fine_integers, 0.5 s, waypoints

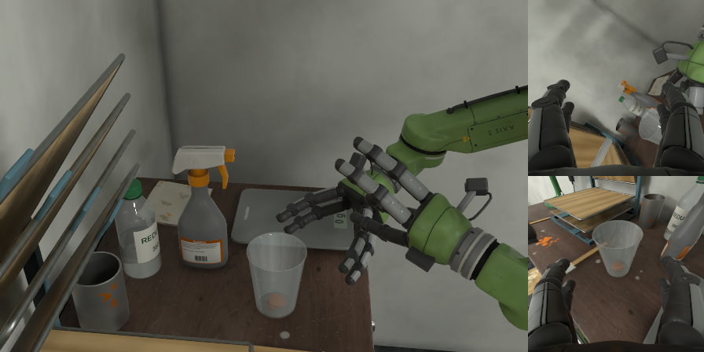R 457 -54 88, 66 59 -45, 67 -74 0, 126, tips 18 -74 147, 18 74 147, -18 74 147, -18 -74 147. L 405 4 241, 79 -59 14, -20 -47 -86, 126, tips 18 74 147, 18 -74 147, -18 -74 147, -18 74 147. Camera 468 644 659, 9 -84 -54, -99 -10 0
45667,-5391,8752,-22421,-8585,-13750,12610,1842,-7388,14665,1842,7375,14669,-1842,7373,14670,-1842,-7371,14671,40549,447,24094,-12460,14068,-21207,12610,1845,7398,14658,1842,-7405,14655,-1842,-7406,14655,-1842,7405,14655

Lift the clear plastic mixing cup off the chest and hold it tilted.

46418,-4702,8018,-22451,-8548,-13711,11155,1842,-6188,14665,1842,6175,14669,-1842,6173,14670,-1842,-6171,14671,40499,439,24151,-12411,14085,-21238,11217,1845,6269,14663,1842,-6173,14662,-1842,-6173,14661,-1842,6173,14661
